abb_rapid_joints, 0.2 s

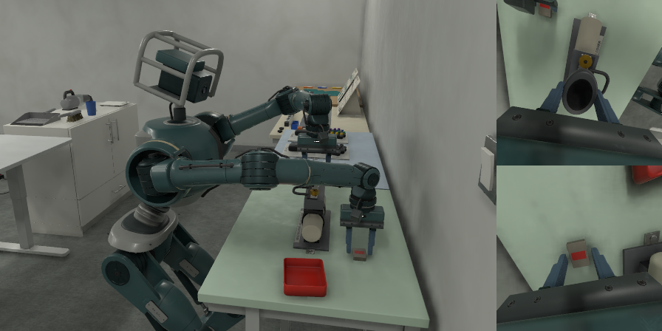R joints 103 18 -114 63 -70 78 -52, 585 -134 23, 1 0 -100, -100 -4 -1, 45. L joints 114 14 -93 84 -67 95 -18, 448 11 179, 1 0 -100, -100 -4 -1, 54. Torso joints 251. Base. Camera 537 -1246 598, -22 93 -30, 97 23 0
T_ROB_R: MoveAbsJ [102.9,18.1,-114.4,62.9,-70.0,78.0,-52.2], vmax, fine, tool0;
T_ROB_R: g_MoveTo 45.3;
T_ROB_L: MoveAbsJ [114.4,14.1,-93.1,83.9,-67.2,95.3,-17.6], vmax, fine, tool0;
T_ROB_L: g_MoveTo 53.8;
Set_torso [251.2];
Set_base [0.0,0.0,0.0];

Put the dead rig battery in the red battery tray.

T_ROB_R: MoveAbsJ [102.4,18.2,-114.0,62.8,-70.5,77.9,-52.1], vmax, fine, tool0;
T_ROB_L: MoveAbsJ [114.2,14.1,-93.2,83.8,-67.2,95.2,-17.7], vmax, fine, tool0;
T_ROB_L: g_MoveTo 44.0;
Set_base [0.1,0.2,0.0];
